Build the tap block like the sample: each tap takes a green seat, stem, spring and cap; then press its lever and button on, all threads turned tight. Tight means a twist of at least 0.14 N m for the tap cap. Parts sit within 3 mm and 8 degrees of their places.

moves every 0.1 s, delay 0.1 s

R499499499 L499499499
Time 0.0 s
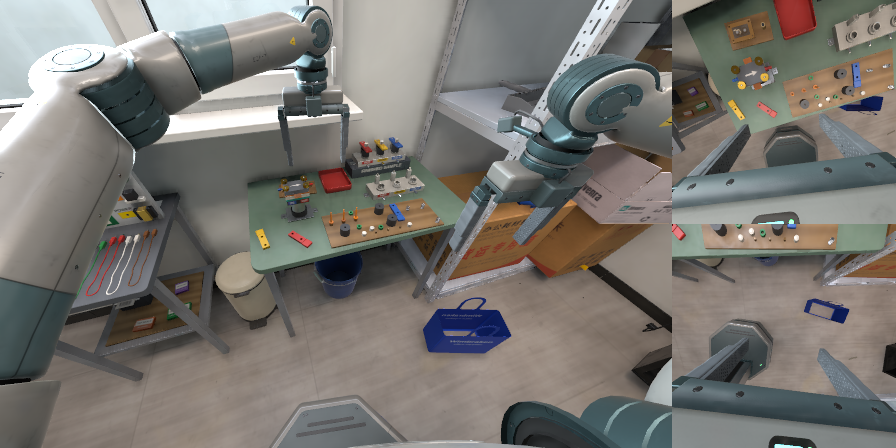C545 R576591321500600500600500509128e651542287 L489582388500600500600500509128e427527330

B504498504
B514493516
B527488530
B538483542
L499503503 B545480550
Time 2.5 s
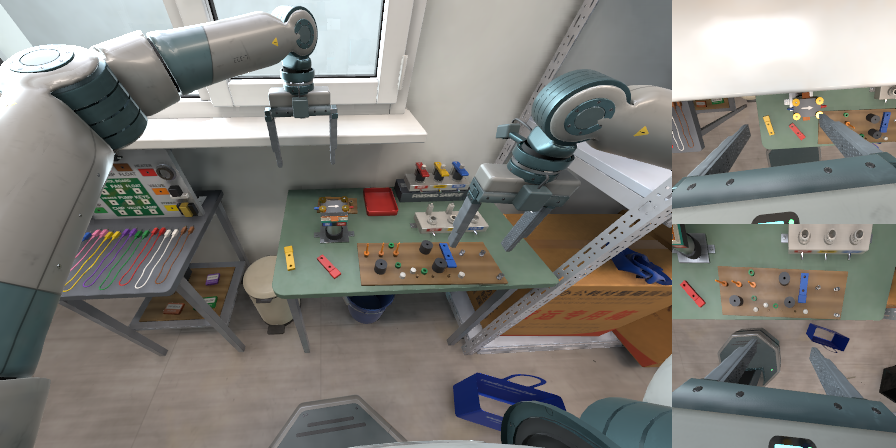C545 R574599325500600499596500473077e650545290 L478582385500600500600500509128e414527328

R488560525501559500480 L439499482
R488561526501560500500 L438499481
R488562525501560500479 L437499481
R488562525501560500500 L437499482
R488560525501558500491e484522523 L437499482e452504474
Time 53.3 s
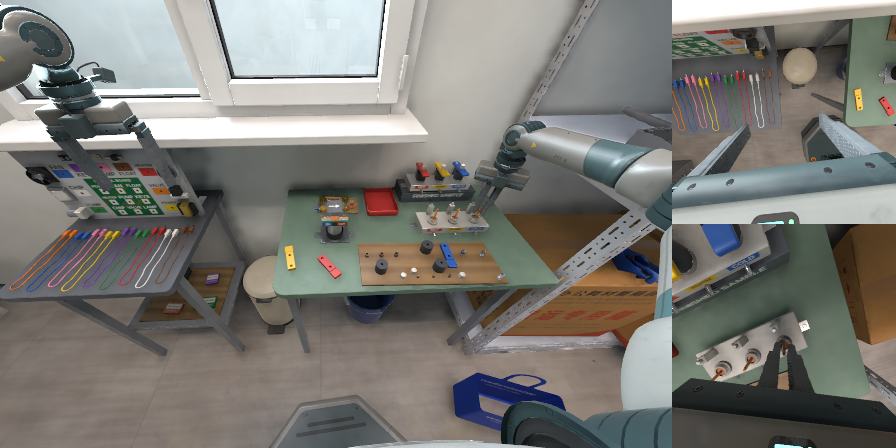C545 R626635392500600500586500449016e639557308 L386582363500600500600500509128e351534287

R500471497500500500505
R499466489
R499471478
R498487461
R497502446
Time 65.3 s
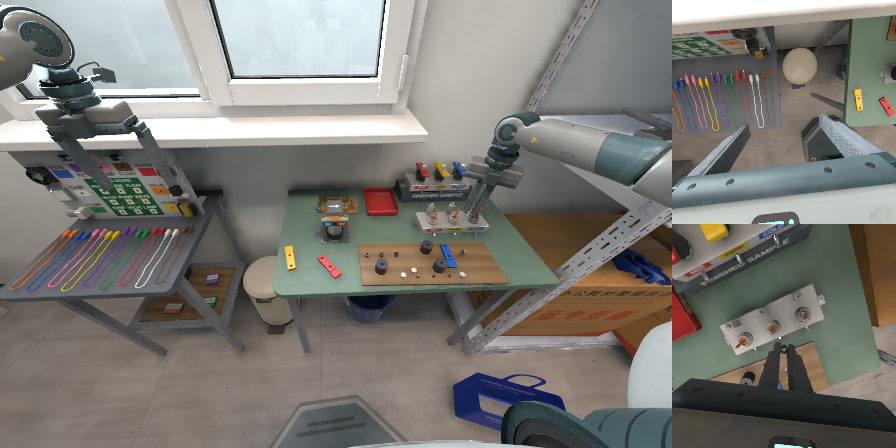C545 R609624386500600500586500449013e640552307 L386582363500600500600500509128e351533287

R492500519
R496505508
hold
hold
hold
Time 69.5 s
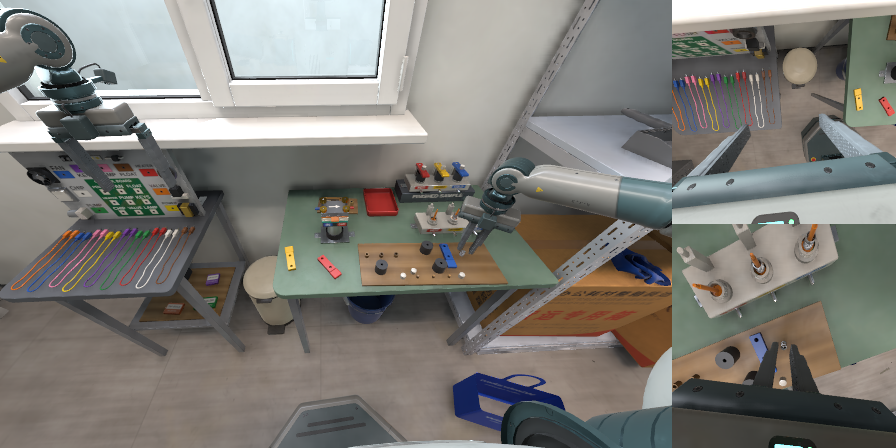C545 R603644358500600500586500449022e651559290 L386582363500600500600500509128e351534287

R500506499
hold
R500500499500500500489
hold
hold
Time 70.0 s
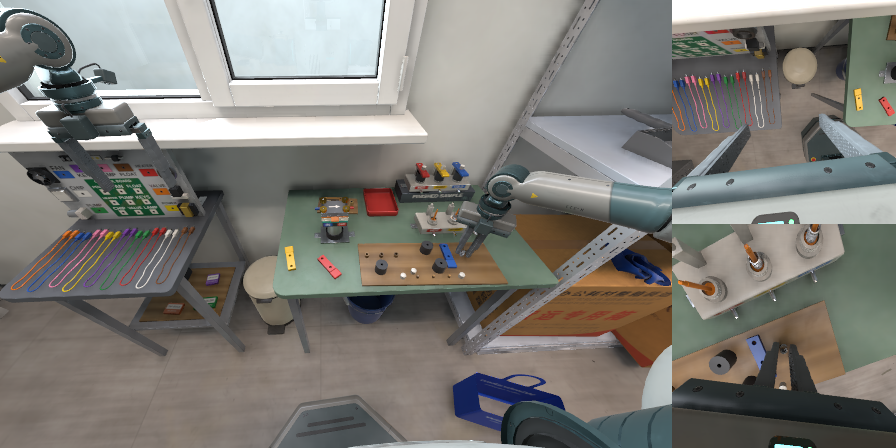C545 R603648358500600500586500449013e651560291 L386582363500600500600500509128e351534287

hold
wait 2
R499490500
R498479503
R492469515
R486465528
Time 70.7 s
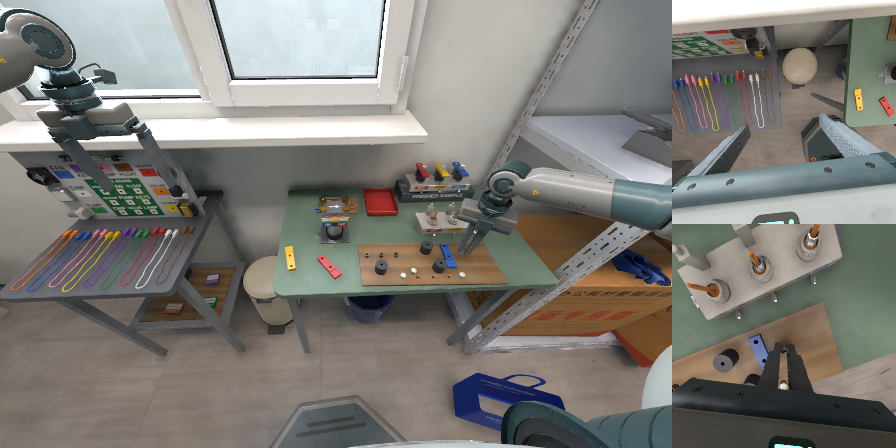C545 R603644359500600500586500449013e651560291 L386582363500600500600500509128e351534287

R480464541e475486537 Le502500502
R477465548
R475465551
R475465550
R476469547
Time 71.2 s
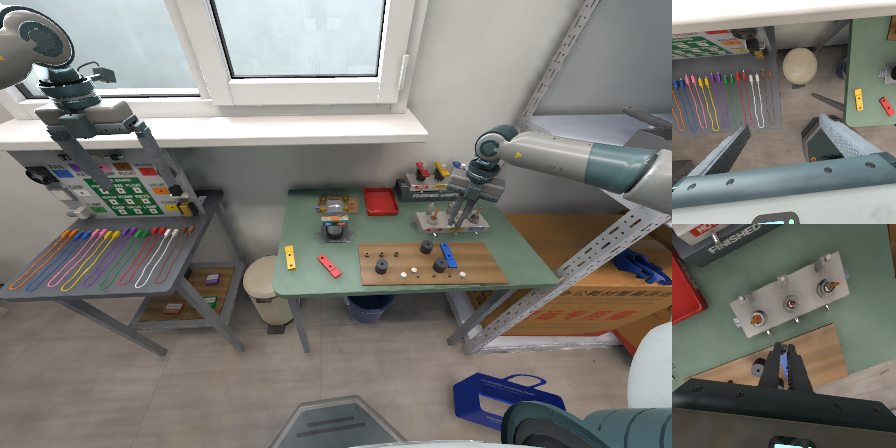C545 R594628379500600499586500449013e640553307 L386582363500600500600500509128e351533287

R479476541
R485490529
R491501518
R496505508
hold
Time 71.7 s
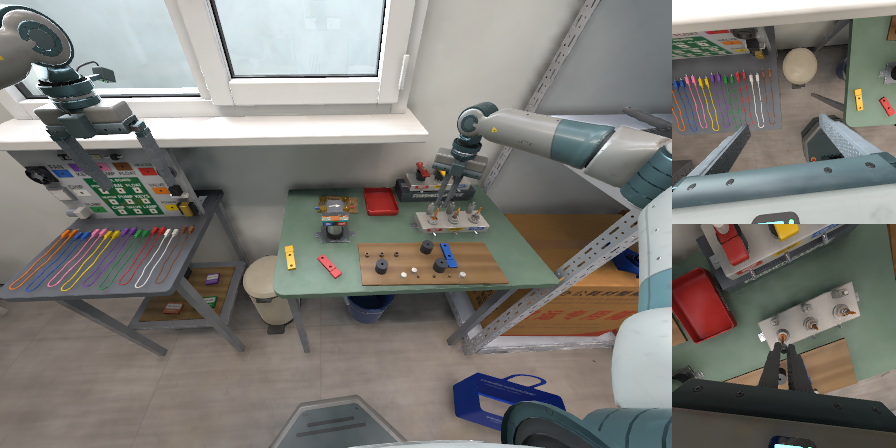C545 R589624390500600499586500449013e632551316 L386582363500600500600500509128e351533287

R500501500
hold
hold
R501506499
R501513499
R501522499
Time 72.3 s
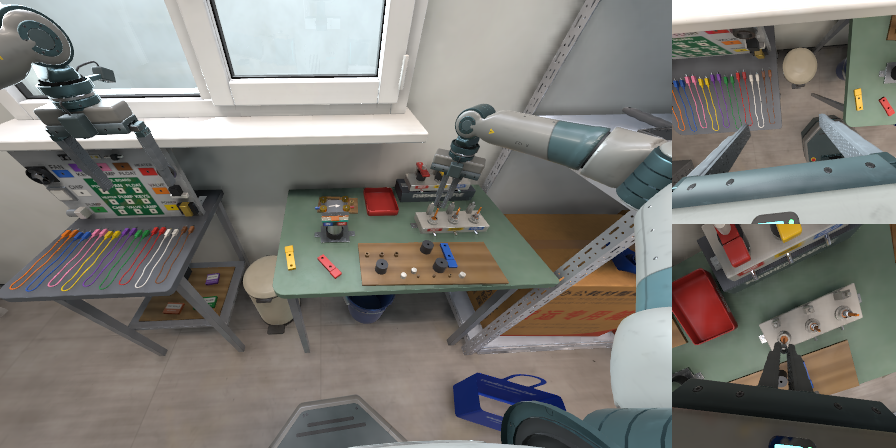C545 R589625391500600500586500449013e631552317 L386582363500600500600500509128e351533287

R500527500
R500528500e496511504
R500526499e496509504 Le501505504
R500517499
hold
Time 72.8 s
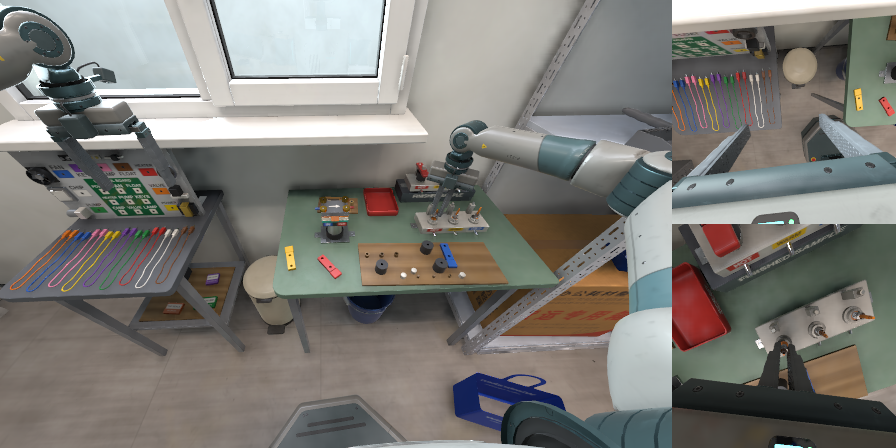C545 R589636391500600500586500449013e630556317 L386582363500600500600500509128e351533287

hold
hold
hold
R500499499500500500509
hold
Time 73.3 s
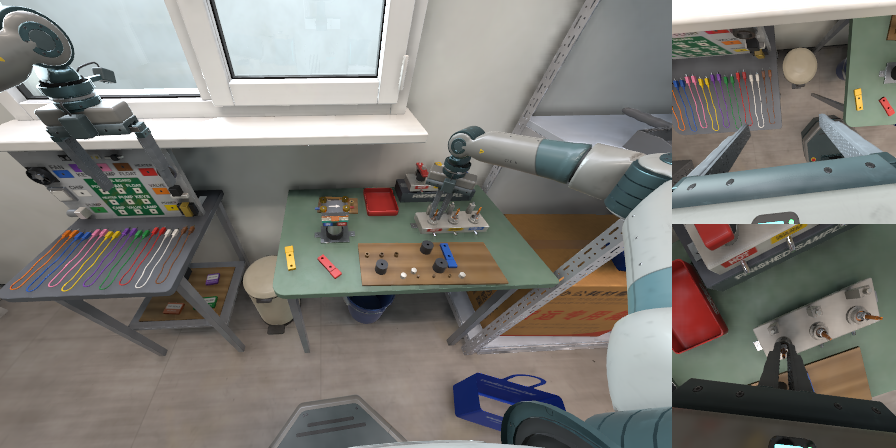C545 R589638391500600500586500449014e630557318 L386582363500600500600500509128e351534287

hold
hold
R500491499
R500477499
R496466496500500500511
R490464490
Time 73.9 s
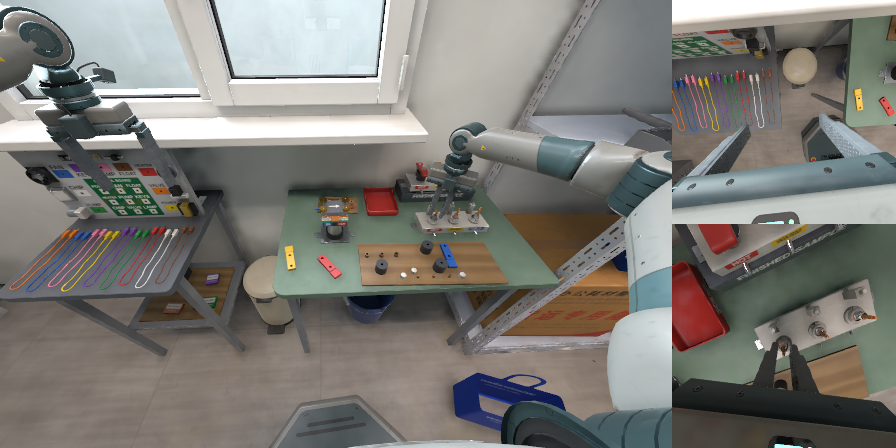C545 R589634391500600500586500449022e630556317 L386582363500600500600500509128e351534287

R479474480500500500515
R466489468
R455503458
R448510453e497503503
R446514450e492502507
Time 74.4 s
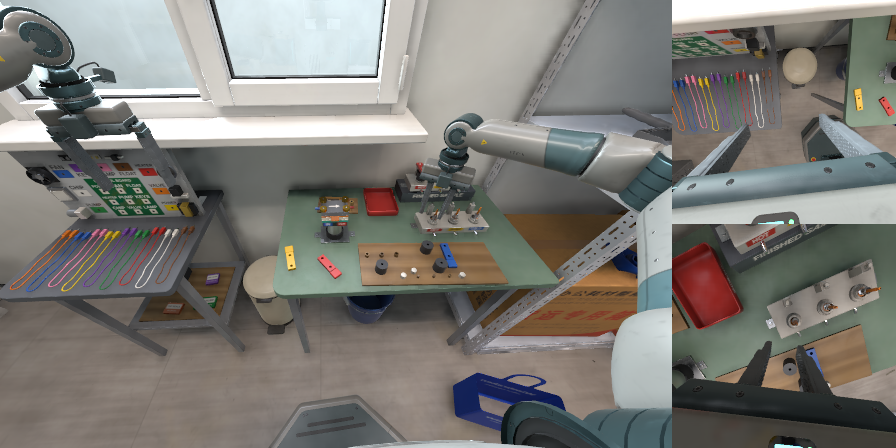C545 R577628381500600500586500449046e632552316 L386582363500600500600500509128e351534287

R445515449
R445515449
R445514450
R445515449
R445516449
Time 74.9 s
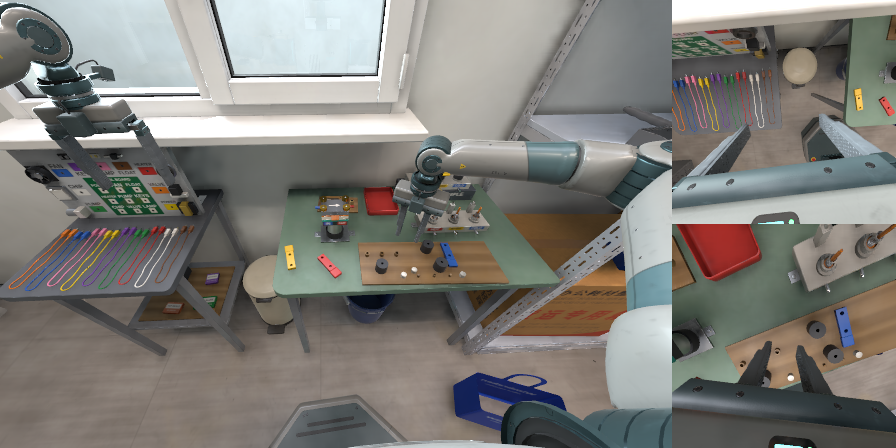C545 R554633362501600500586500449046e628553320 L386581363500600500600500509128e351534287

R450514454
R459511462
R472507474
R485504485
Re494499504
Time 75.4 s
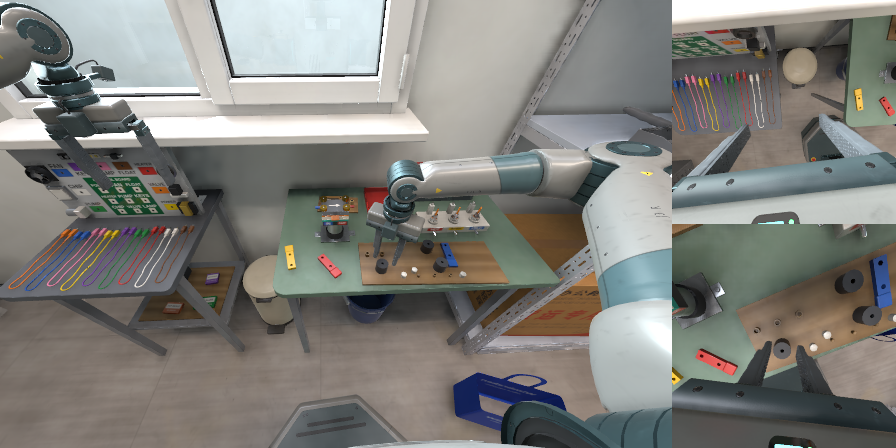C545 R536638347501600500586500449046e618557327 L386581363500600500600500509128e352534287

hold
hold
hold
R500507499
R500515498
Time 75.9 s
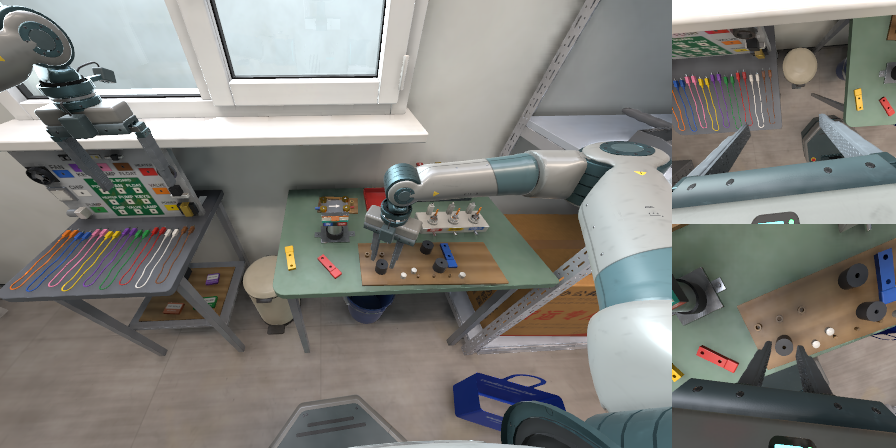C545 R535639346500600500586500449046e617557328 L386582363500600500600500509128e351534287

R500520498
R500518498
R501512499
R501506499
hold
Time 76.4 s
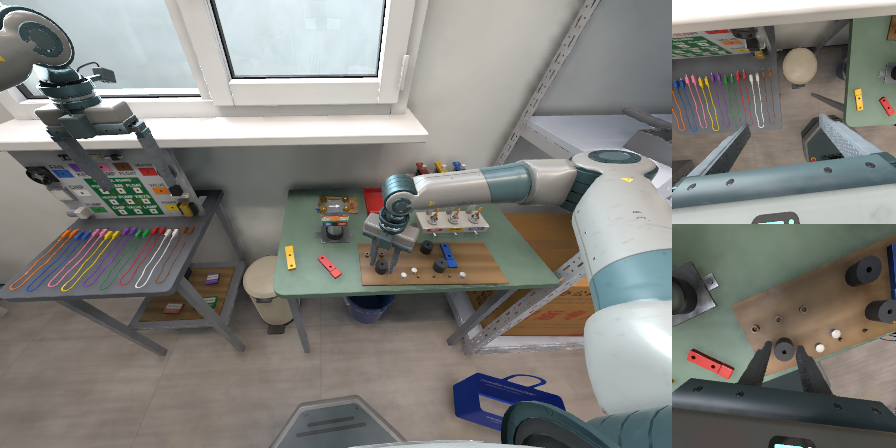C545 R535646346500600500586500449046e617561328 L386582363500600500600500509128e351534287

R500500499500500500484
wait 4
R501499499500500500493
R501499499500500500504
hold
hold
hold
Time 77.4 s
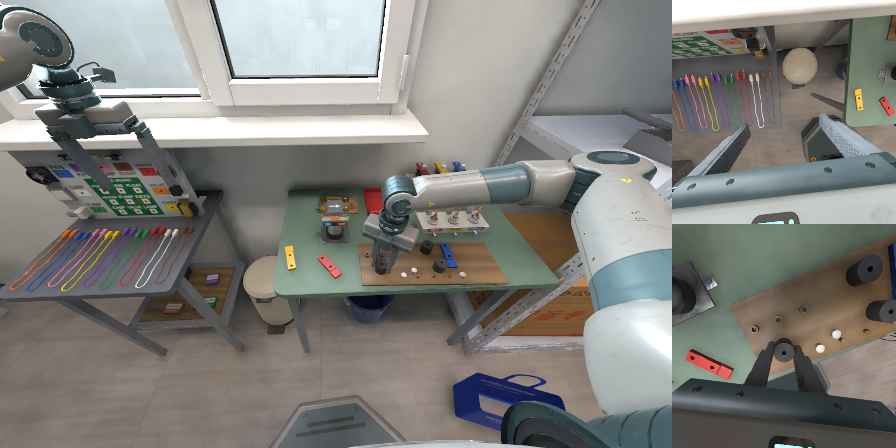C545 R535646346500600500586500449035e616561328 L386582363500600500600500509128e351534287

hold
R505489503500495500500
R511479509500490500500
R523473520500484500500
R536473531500481500500
R545476539500479500500
R550477543501478500500e525487481
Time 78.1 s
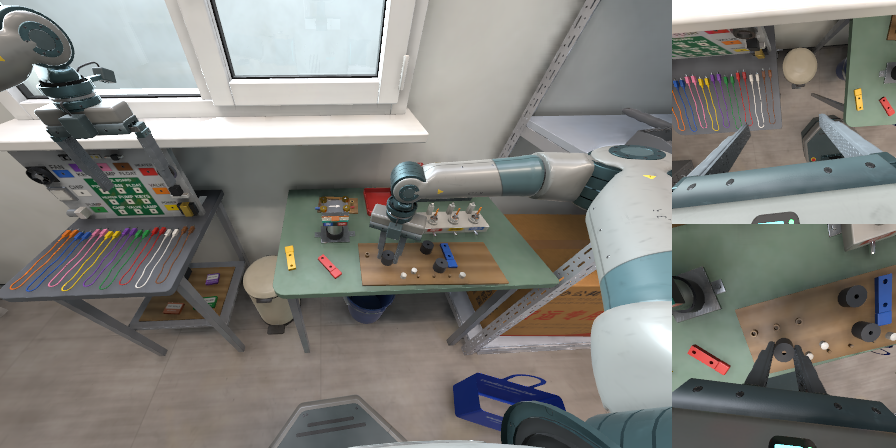C545 R541639351500600499592500462035e621557326 L386582363500600500600500509128e351534287

R552478544501478500500e521489483
R552478545501477500500e518490485
R552479545501477500500e512491489
R552479544500477500500
R552479544501479499500
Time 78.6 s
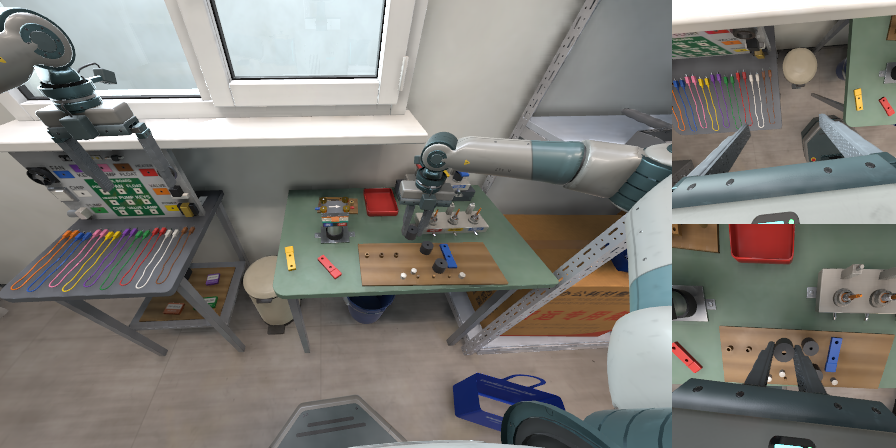C545 R562631369500600499600500492035e630553318 L386582363500600500600500509128e351534287

R551478544501479499500
R549480543501479499500
R545484539501479500500
R534494530501482499500
R522503518501487499500
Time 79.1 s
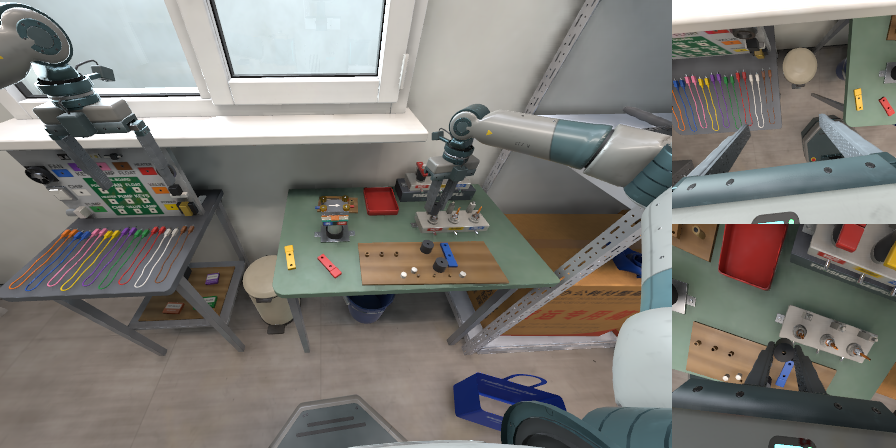C545 R583622386499600499598501522035e631550316 L386581363500600500600500509128e351534287

R511506509501492499500
hold
hold
R500500499
hold
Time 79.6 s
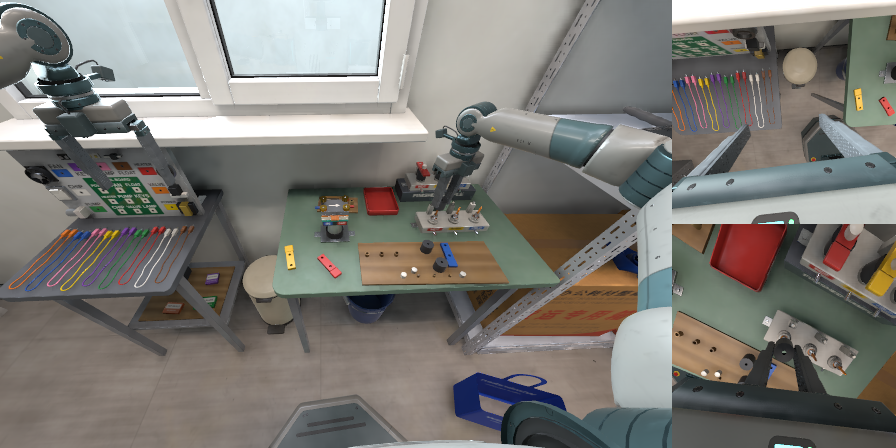C545 R589623391500600500594500534035e631551317 L386581363500600500600500509128e351534287

hold
hold
R500508499
R500518499
R500524499
R500525499e497508503
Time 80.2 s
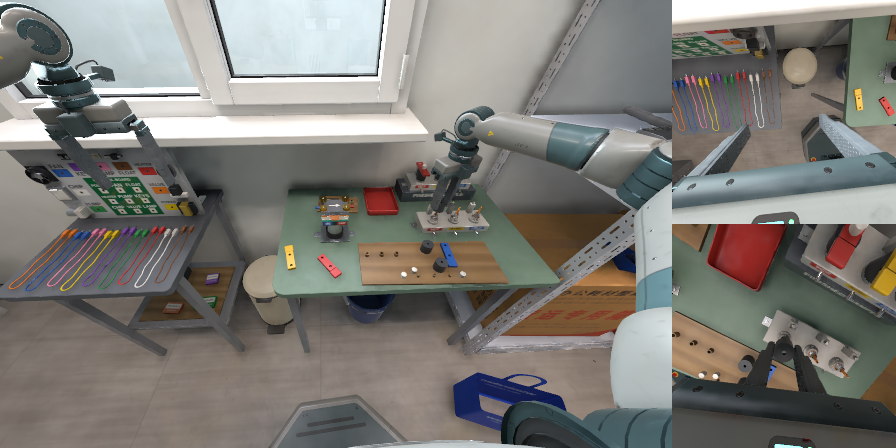C545 R589627391500600500594500533035e631552317 L386581363500600500600500509128e351534287

R500517499
R500511498
R500505499
R500502499
R500502499
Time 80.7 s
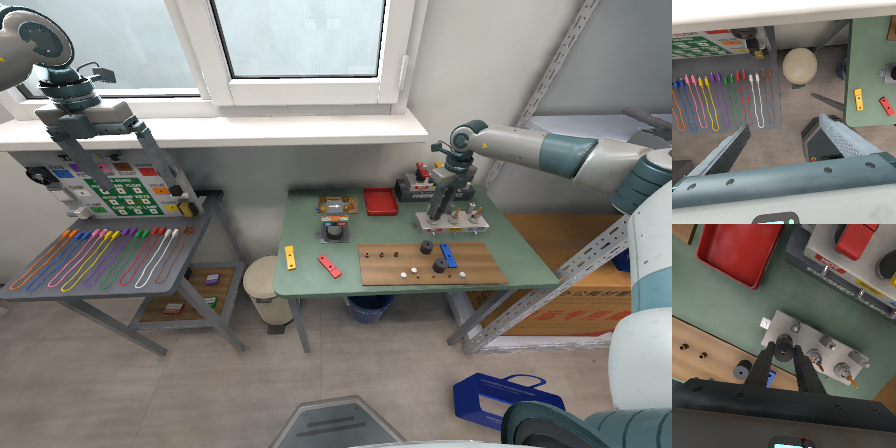C545 R589634391500600500594500533035e631555317 L386582363500600500600500509128e351534287

R500502499
hold
hold
hold
R500501500
R500503500
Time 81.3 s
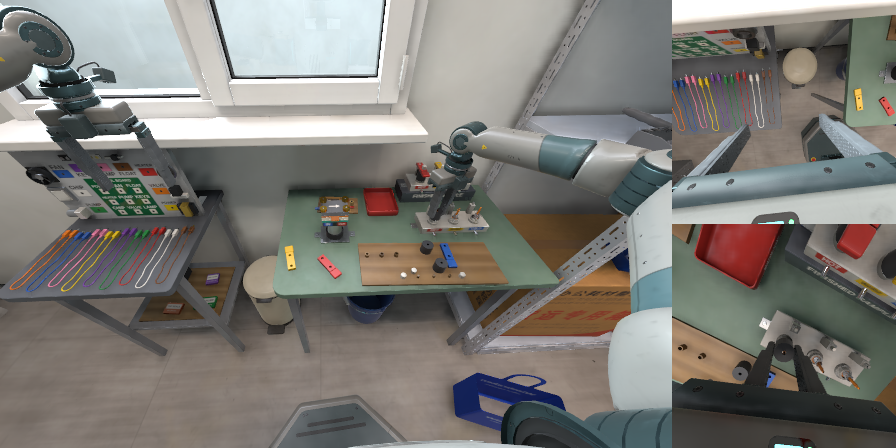C545 R589635391500600500594500533035e631555317 L386582363500600500600500509128e351534287

R500504500
R500504499
R500504499
R500504499500504500500
R500503499500523500500
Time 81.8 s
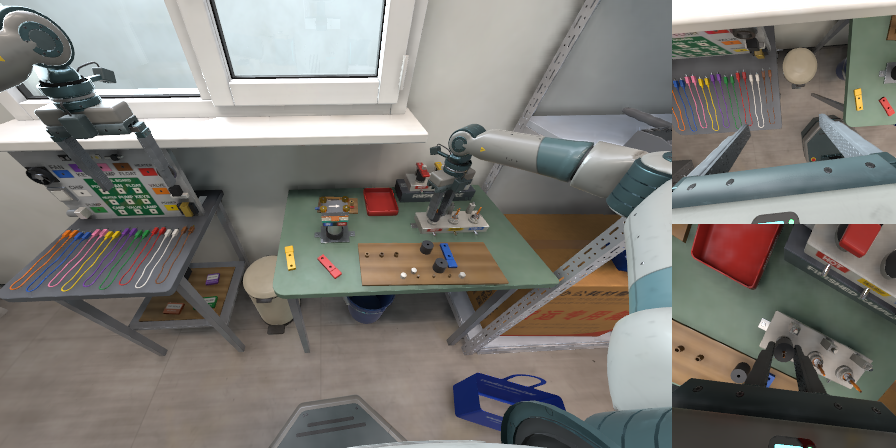C545 R589637391500600500595500533035e630556317 L386582363500600500600500509128e351534287

R500502499500545500500
R500500499500562500500
R500500499500570500500
R500500499500572500500e498499503
R500500499500573500500
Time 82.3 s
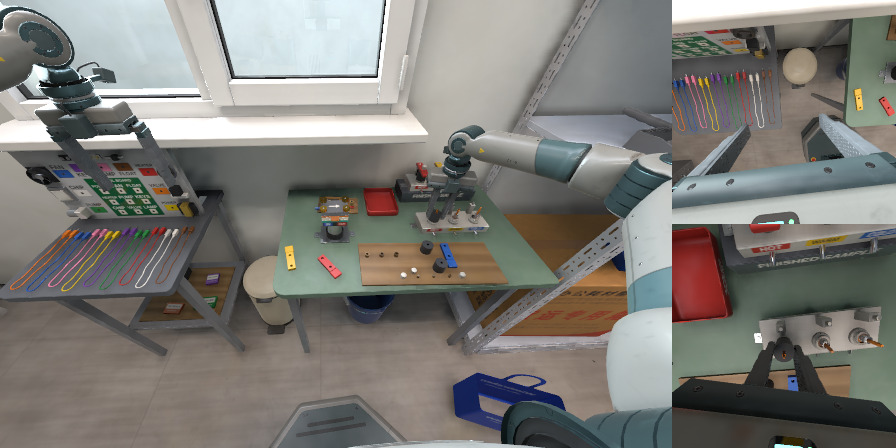C545 R589638391500600500590500456035e630557318 L386582363500600500600500509128e351534287

R500500499500573500500
R500500499500574500500
R500500499500574500500e497499502 Le502502503
R500500499500574500500
R500500499500573500500
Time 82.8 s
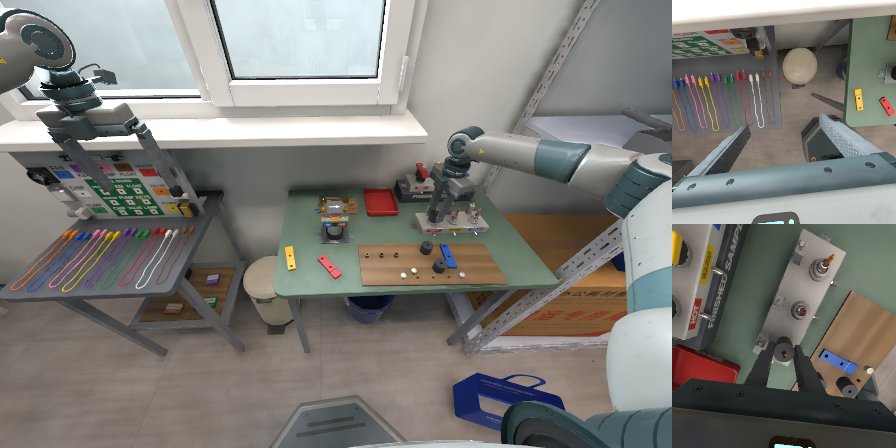C545 R588638391500600500519500402035e630557318 L386582363500600500600500509128e351534287

R500500499500573500500
R500500499500574500500e497498502
R500500499500574500500
R500500499500574500500
R500500499500573500500
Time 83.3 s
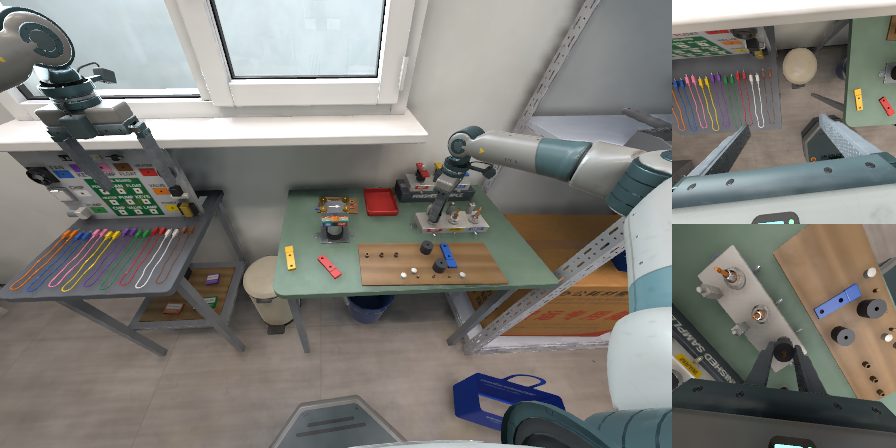C545 R589638391500600500425500433035e630556318 L386582363500600500600500509128e351534287

R500500499500573500500
R500500499500574500500e497498502
R500500499500574500500
R500500499500574500500
R500500499500574500500
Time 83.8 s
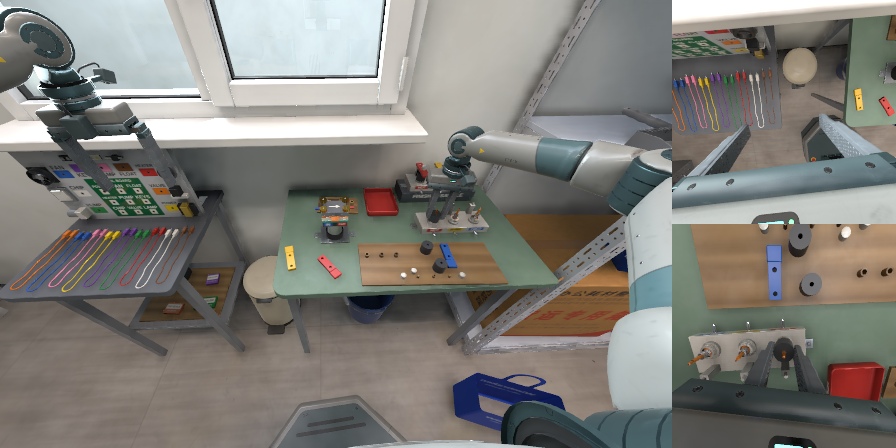C545 R589638391500600500405500530035e630555318 L386582363500600500600500509128e351534287

R500500499500574500500
R500500499500573500500
R500500499500573500500e497498502
R500500499500573500500
R500500499500574500500
